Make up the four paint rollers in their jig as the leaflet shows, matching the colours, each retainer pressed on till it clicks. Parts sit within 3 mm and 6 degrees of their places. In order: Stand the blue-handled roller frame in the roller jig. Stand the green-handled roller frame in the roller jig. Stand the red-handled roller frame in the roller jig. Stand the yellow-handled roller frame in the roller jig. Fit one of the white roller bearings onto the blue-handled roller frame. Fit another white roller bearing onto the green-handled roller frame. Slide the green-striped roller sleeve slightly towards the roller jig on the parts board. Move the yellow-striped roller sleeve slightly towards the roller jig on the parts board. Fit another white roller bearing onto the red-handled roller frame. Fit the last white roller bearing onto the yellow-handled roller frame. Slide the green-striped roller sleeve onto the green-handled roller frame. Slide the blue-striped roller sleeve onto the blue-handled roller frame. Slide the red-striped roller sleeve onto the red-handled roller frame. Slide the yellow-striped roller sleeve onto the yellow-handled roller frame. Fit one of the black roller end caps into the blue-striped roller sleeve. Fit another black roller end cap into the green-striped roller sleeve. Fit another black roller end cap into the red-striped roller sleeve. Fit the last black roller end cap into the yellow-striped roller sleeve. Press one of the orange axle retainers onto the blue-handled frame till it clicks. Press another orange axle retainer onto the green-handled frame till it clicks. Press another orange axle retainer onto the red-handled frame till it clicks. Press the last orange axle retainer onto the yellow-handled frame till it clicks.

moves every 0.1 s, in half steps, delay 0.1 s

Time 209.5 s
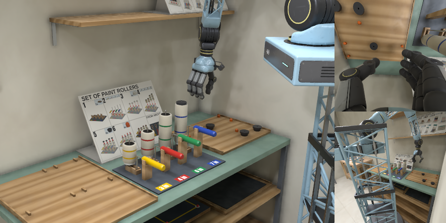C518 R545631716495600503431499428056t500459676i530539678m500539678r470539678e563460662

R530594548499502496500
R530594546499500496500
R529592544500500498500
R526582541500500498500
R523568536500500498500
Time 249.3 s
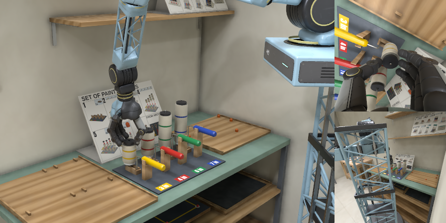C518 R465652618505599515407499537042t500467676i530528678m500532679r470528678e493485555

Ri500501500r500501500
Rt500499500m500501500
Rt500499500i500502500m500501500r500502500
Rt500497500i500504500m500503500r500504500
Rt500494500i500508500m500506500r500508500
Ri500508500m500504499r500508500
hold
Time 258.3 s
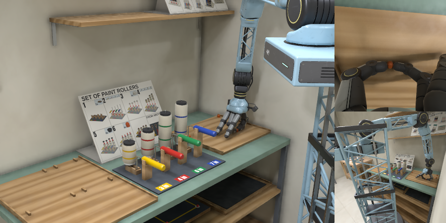C518 R589683727496600497430495429014t500480657i530625657m500517660r470621660e594506687

Rt500506498i500493506m500489495r500494505
Ri500492506m500492496r500493505
Rt500507498i500492506m500491496r500495504
Ri500492506r500495504
Ri500492505m500490496r500493505
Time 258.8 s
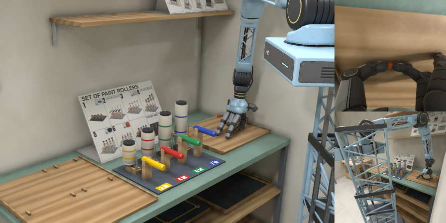C518 R589683727496600496430495429010t500481656i530614666m500515658r470614666e594506687

Ri500492505r500495503
Ri500492505r500496503
R502494500i500492505
R502474500
R492448494t500507497i500492505
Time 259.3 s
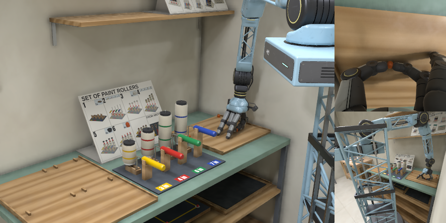C518 R589682726495600496430493429010t500482657i530606671m500515659r470608670e595506687

R475424481i500494503
R460414471
R450414465
R448414463i500497501e453416466
R446414464e451416460
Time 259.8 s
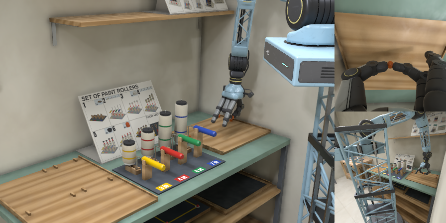C518 R580661720496600497430495428010t500482657i530598675m500515659r470608670e589486682

R445414462i500497501e455420457
R445416462e458422455
R443418460e457424451
R438422457e454430447
R433430454e452438446
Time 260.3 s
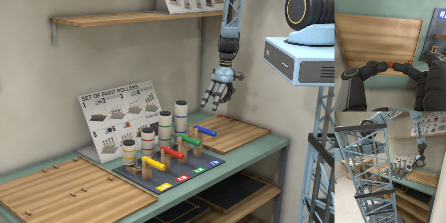C518 R564636708496600497430495428010t500482657i530595676m500515659r470608670e575460667

R428438449e449446444
R423450447e446456445
R416462444e444466448
R414476441e441478453
R413488439e440488455
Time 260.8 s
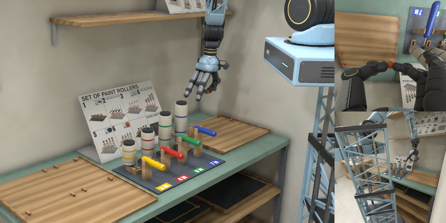C518 R545625695496600497430495429010t500482657i530595676m500515659r470608670e564450655

R413496439e438494455
R412500441e438498455
R419500446499498502500e445500458
R431500453e454502464
R448500463e466502471
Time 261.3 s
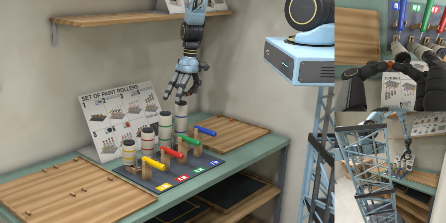C518 R522624679496600496431494428010t500482657i530595676m500515659r470608670e548448643

R465500475e479502482
R482500486e490500492
R493500496e498500499
Re502500501
hold
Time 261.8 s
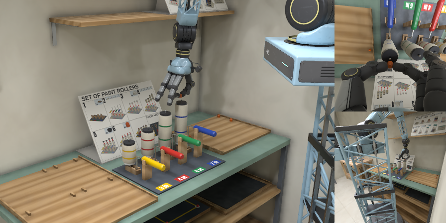C518 R516624675496600496431494428010t500482657i530595676m500515659r470608670e542448638

hold
hold
R503500497503500497500
R505502495507500494500
R506502490508500492500
R508502490510502491500
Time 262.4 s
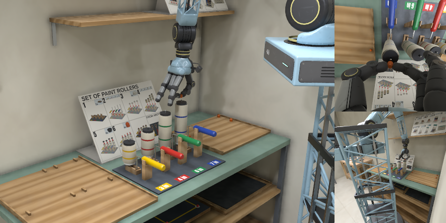C518 R516624674497600498431497428010t500482657i530595676m500515659r470608670e540448636

R505504495507500494500
R501504498503500497500
R500506500
R500510500
R500512500
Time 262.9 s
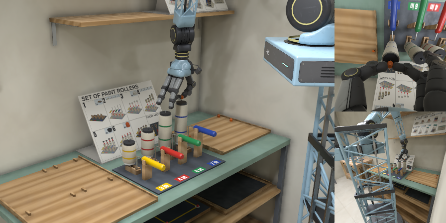C518 R517625673501600503430503428010t500482657i530595676m500515659r470608670e534449631

R500510500
R500508498
R500510498502500500500
R500510498
R500508498
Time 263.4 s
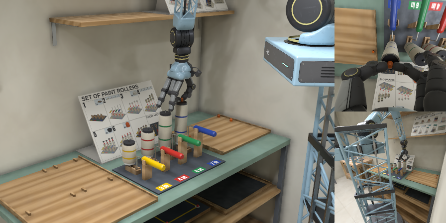C518 R517628673502600503430504428010t500482657i530595676m500515659r470608670e533451632

hold
Rt500507496m500490496
R502502500
hold
R502500500
R502498500
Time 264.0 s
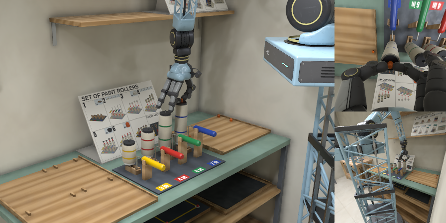C518 R517629673502600504430504428010t500482656i530595676m500515659r470608670e533452632

hold
hold
R500498500t500505497m500492497
R500496500t500502499m500497499
Rt500499500m500499500
R500494500m500500499
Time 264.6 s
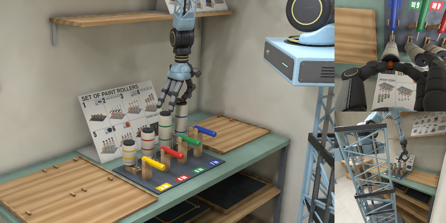C518 R517628673502600504430504428011t500482657i530595676m500516660r470608670e533451632

R500484500m500501499
R500472500t500499499
R501460504500506500500t500497500i500507497m500504500r500504497
R504456509498514500500t500493501i500518490m500507501r500507495
R506472515498524500500t500494501i500520488
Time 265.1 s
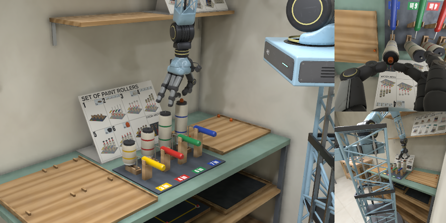C518 R517621674502600504428504431015t500480657i530598675m500518660r470608670e535447629

R507494521499532502500i500518488m500504500r500512490
R508508525500536502500i500513491
R510508524500536502500i500509493r500509492
R510506522500536502500i500505495
R510506522500536502500i500502498
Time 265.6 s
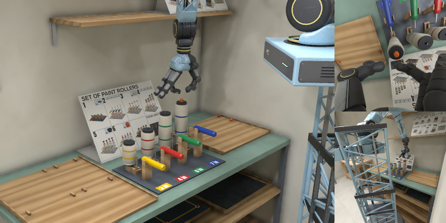C518 R520620679501600503410502456026t500475657i530622659m500523660r470616664e535447629

R510508524499536502500i500505496r500507494
R508508525499536502500i500505496r500507494e494514508
R508510525500536502500r500507494e491516506
R510512522500536502500e492516508
R510516522501536504500r500504496e495520514
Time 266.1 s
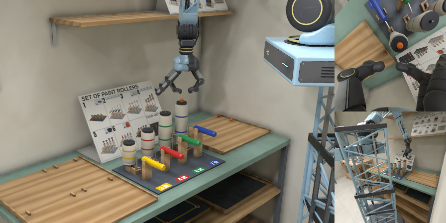C518 R522623686500600502401500489026t500474657i530624658m500523660r470622660e534450632

R510520524501536504500r500502498e496522515
R510526524500538502500e494526518
R508530523500536502500r500503497e493530520
R508536523500536502500e493534522
R510540522500536502500e494538524
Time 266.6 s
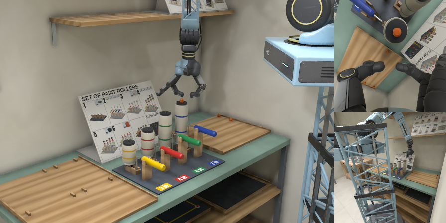C518 R524631693498600502404498527026t500474657i530623658m500523660r470622659e531459637

R510542524501536504500e496540526
R510544524501536504500r500504496
R510546524501536504500
R508550523501536504500
R509564520500534502500
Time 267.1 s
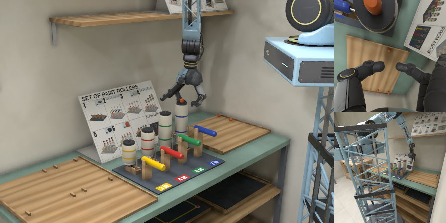C518 R527642699497600503417496555026t500474657i530623658m500523660r470622659e530469642

R507578521500532502500
R506592517500524502500
R505598511500514502500e506582540
R501590504500506502500e506576534
R500574500e509560527
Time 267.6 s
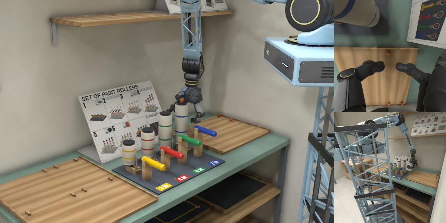C518 R528665703497600503431496573026t500474657i530623658m500523660r470622659e529489651

R500552498e509542520
R500532498e510522514
R500514500e509510510
Re505500505
R500498500
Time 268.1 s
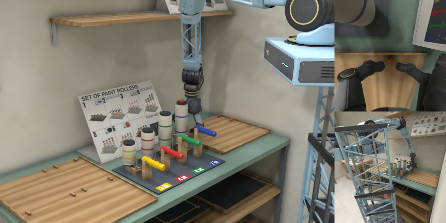C518 R528675703496600503431495573026t500474657i530623658m500523660r470622659e530500655

hold
hold
hold
R502512500
R504524501
R502532501
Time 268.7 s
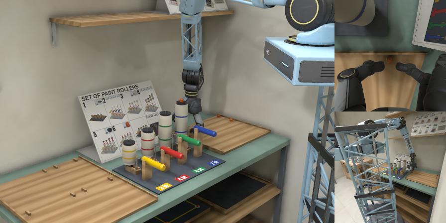C518 R528676703496600503431495573026t500474657i530623658m500523660r470622659e530500656

R502534500
R500528498
R500518498
hold
Rt500500501
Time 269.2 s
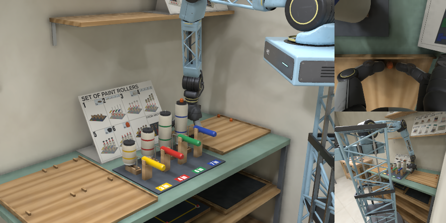C518 R528683703496600503431495573026t500475657i530623658m500523660r470622659e531507658

hold
Rt500499502
Rt500500502m500498500r500503498
Rt500504501m500495500
Rt500507501m500492500
R500504502t500510501m500495500
Rt500503501m500495500
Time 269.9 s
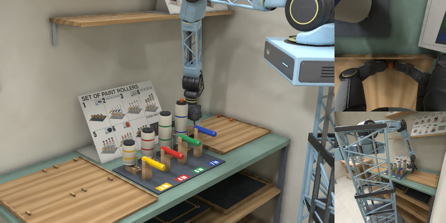C518 R529683703496600503431495573016t500479657i530623658m500518660r470624657e531507658

Rt500497501m500499500
Rt500498499i500499500m500494497r500498502
Rt500501498i500496503m500490494r500493506
Rt500504498i500493506m500488494
Ri500492507m500490495r500492506
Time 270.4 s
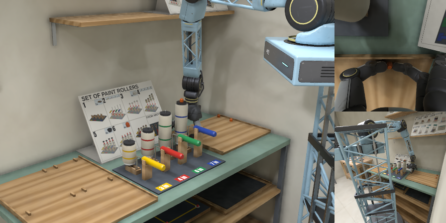C518 R528683704496600503431495572011t500480656i530620661m500514658r470621660e531507658

Rt500507498i500491507m500490496r500492506
Ri500490508r500492506
Ri500491507r500492505
R503500497i500490508r500492505
R503484497i500490507m500489495r500492505e491486490
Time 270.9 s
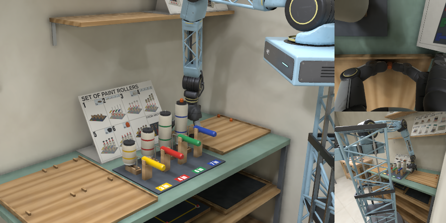C518 R528683704495600504431494573010t500481657i530618663m500514659r470610668e532506659

R503462495r500492505e485468481
R500432492r500492505e483442473
R495406489i500494504r500493503e483418465
R489396482t500507497i500494504e481410455
R483398471e479410447
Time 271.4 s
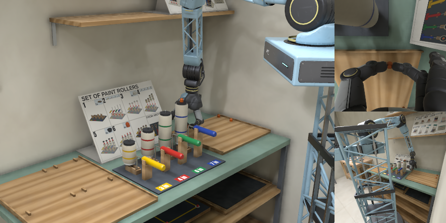C518 R528667702496600504431494572010t500481657i530606671m500514659r470598675e531494655

R479400466i500499501r500497501e477412440
R478400462500498500500e478414433
R478400462i500502498e478418427
R478400462i500503498e482422424
R476402461e485424421
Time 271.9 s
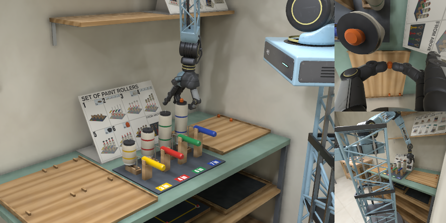C518 R522640693495600504431493572010t500481657i530603673m500514660r470595676e527469640

R475404457498498499500
R472408451
R468418444
R459450432500498498500
R452486421
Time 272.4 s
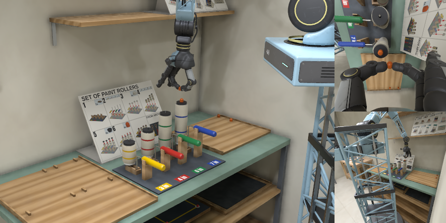C518 R515616679495600504430493571010t500481657i530605672m500514660r470595676e526449619

R452526419498498499500e466510455
R456554428e463530476
R466562443500498500500
R473554455
R484538469500498500500
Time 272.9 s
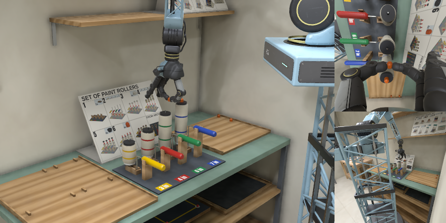C518 R504626661496600504429495570010t500481657i530605672m500514660r470595676e518452609

R491524480
R496512491
hold
hold
hold
